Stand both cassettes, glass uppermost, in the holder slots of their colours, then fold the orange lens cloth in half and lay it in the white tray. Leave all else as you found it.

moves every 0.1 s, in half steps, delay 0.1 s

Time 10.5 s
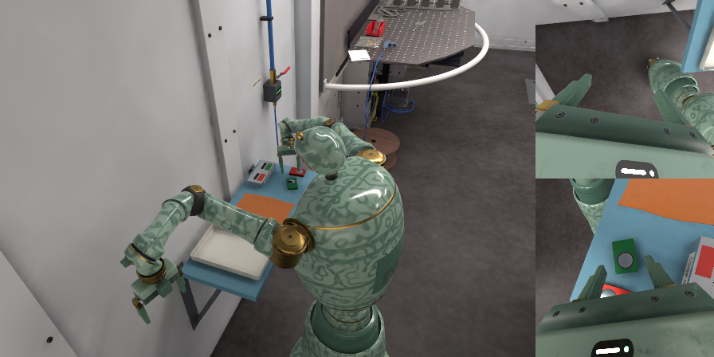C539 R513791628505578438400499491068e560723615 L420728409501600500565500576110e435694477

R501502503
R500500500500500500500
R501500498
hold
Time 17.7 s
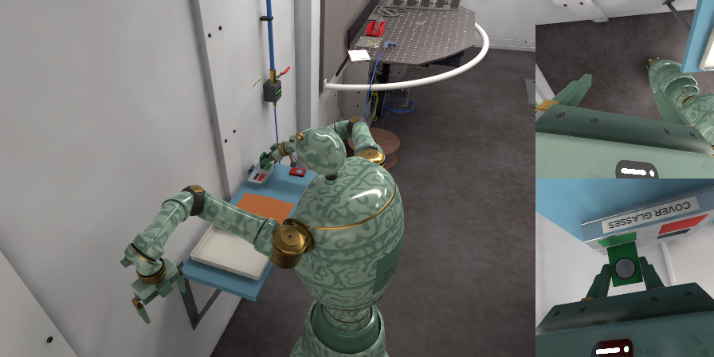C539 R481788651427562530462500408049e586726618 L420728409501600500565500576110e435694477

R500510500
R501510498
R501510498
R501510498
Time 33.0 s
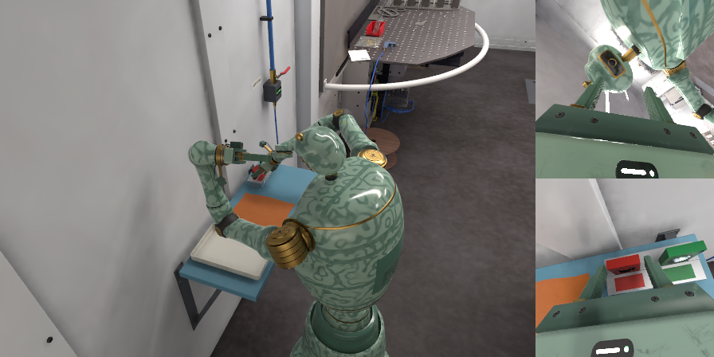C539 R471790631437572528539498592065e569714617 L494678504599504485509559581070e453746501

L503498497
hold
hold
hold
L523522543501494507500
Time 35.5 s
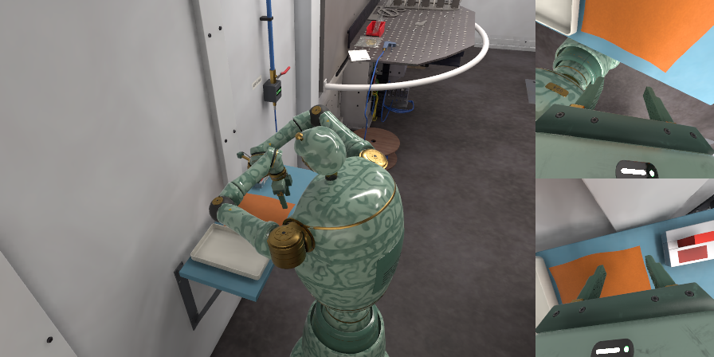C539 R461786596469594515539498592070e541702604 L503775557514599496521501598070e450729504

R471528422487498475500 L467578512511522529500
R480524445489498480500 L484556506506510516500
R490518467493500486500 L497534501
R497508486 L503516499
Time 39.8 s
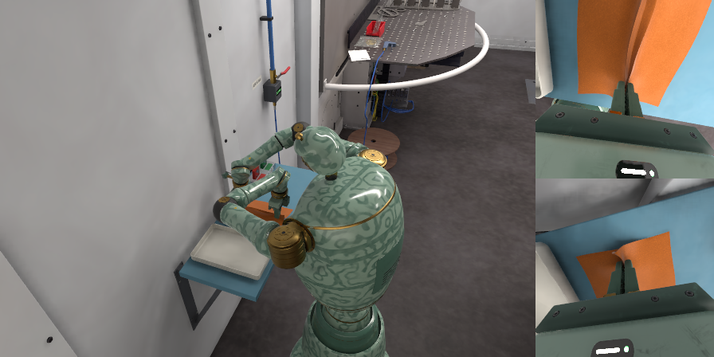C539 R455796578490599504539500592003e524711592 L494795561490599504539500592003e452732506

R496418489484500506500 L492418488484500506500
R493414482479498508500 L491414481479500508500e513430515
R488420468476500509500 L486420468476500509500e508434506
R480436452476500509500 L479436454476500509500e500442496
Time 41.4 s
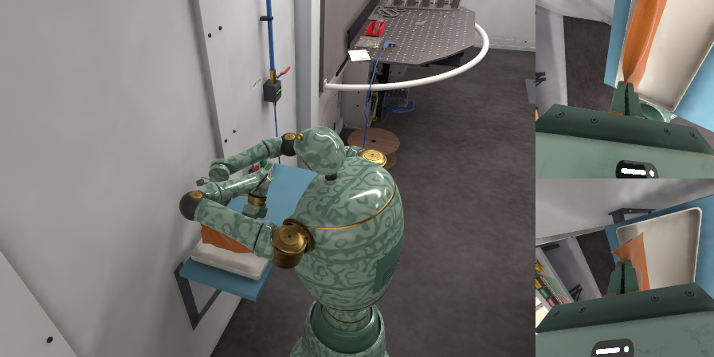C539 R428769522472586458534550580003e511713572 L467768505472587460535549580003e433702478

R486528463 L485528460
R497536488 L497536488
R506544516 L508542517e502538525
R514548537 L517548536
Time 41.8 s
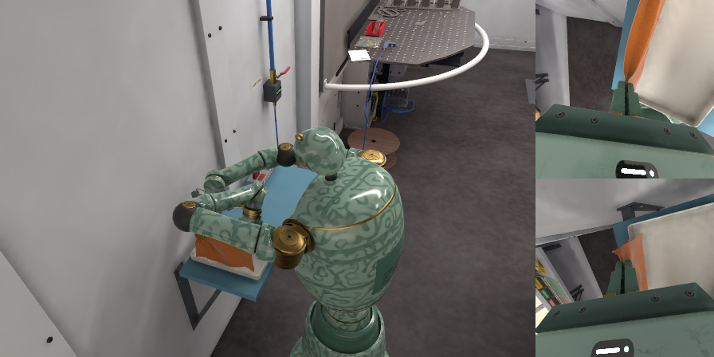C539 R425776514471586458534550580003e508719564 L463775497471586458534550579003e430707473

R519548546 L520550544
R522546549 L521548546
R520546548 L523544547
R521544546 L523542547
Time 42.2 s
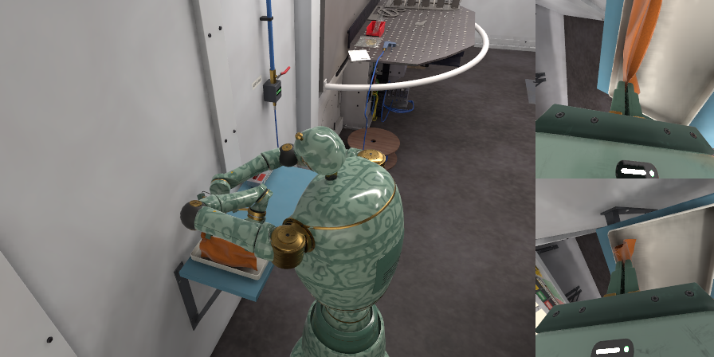C539 R428785522471586458534551579003e510723571 L467785505471586458534551579003e433714482

R520540544 L520540544
R520538544 L519538541
R519536541 L520536539
R516532538 L517532536
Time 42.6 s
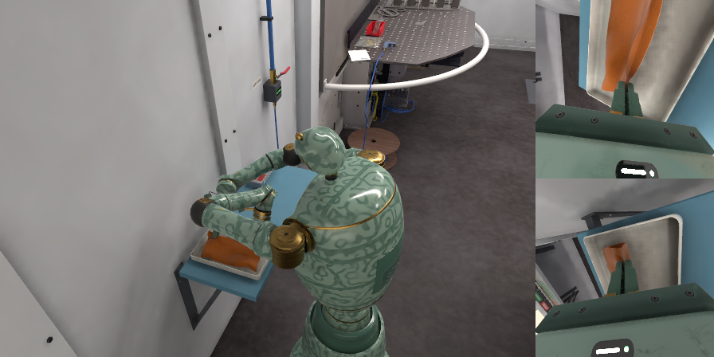C539 R433795533471586458534551579003e515729579 L471794516471586458534550579003e439721493

R512522527 L512524527e517526521
R508514517 L507514518
R506508507 L505506509
hold
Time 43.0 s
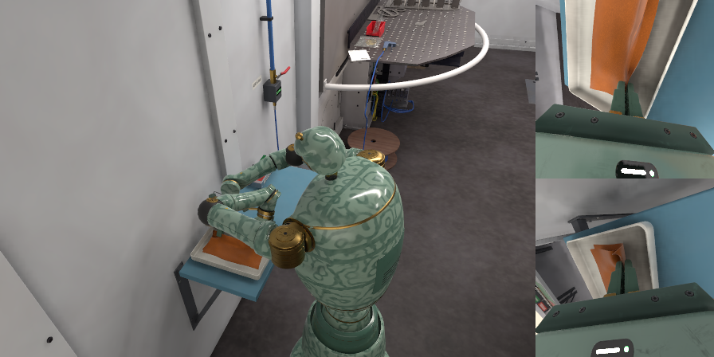C539 R435800538471586457534551579003e517731582 L473799521471586458534550579003e442725496

hold
R500498500 L501500498
hold
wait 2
R501496498500500500519 L500496500500500500519
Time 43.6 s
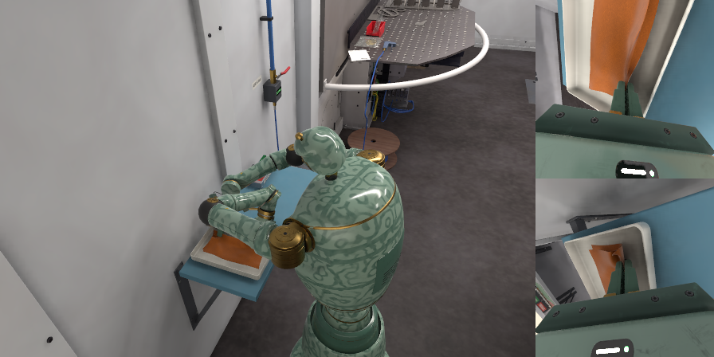C539 R435800538471586458534550579003e517731582 L474799521471586458534550580003e442725496

R501494498 L500494500
R501492503 L504492502
R504488506 L506490507
R508476512502502501500 L510478513
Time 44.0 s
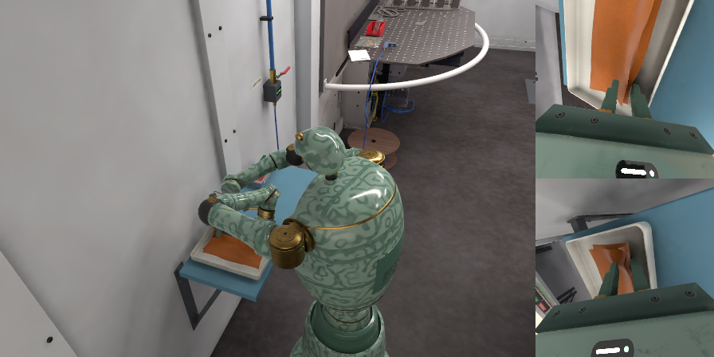C539 R435799539471586458534550580022e518730583 L474798521471586458534550580022e442724497

R512464518 L512464518
R516448524 L515448526
R518436530 L516436533
R518428534 L519430537
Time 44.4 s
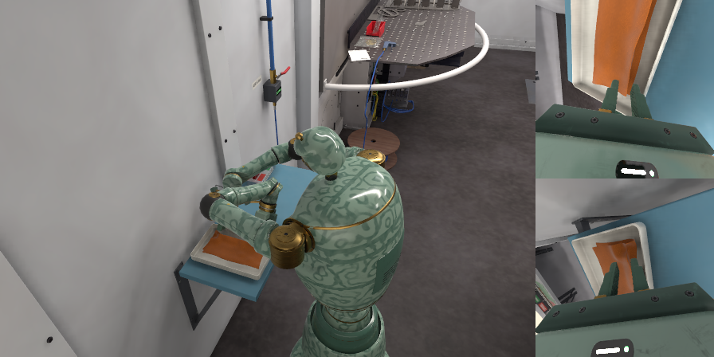C539 R438790543470586459534550580022e521723589 L476790526471586458534550580022e445717501

R515426535 L517428536
R512442527 L512442527e518466514
R510462517 L510462517
R505480509 L505482509
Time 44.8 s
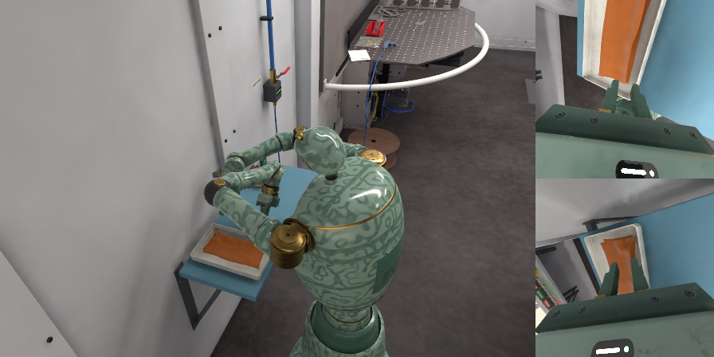C539 R440778549470586459534550580022e525717593 L479777533471586458534550580022e449710504

hold
hold
R501500498
hold
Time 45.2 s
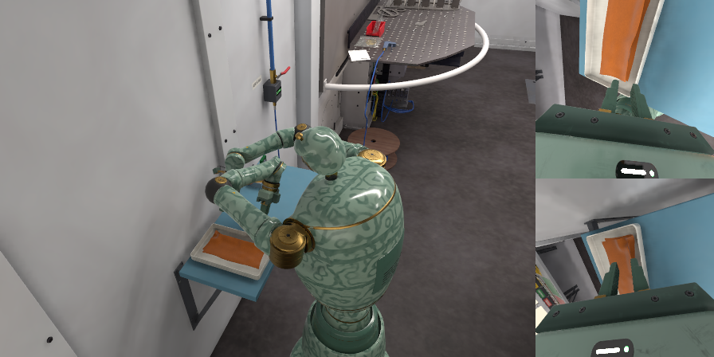C539 R441775550471586459534550580022e525716594 L480775534471586458534550580022e449709504

hold
hold
hold
hold
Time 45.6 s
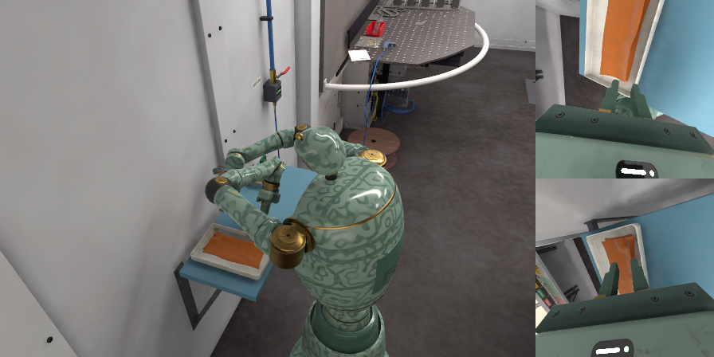C539 R441776550471586459534550580022e525716594 L480775534471586458534550580022e449709504

hold
hold
hold
hold
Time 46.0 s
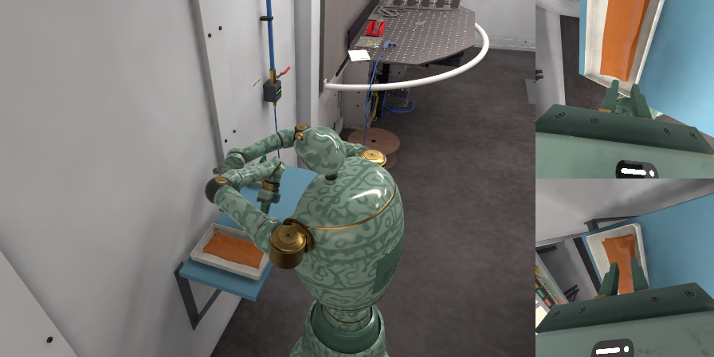C539 R441776550471586459534550580022e525716594 L480775534471586458534550580022e449709504

done
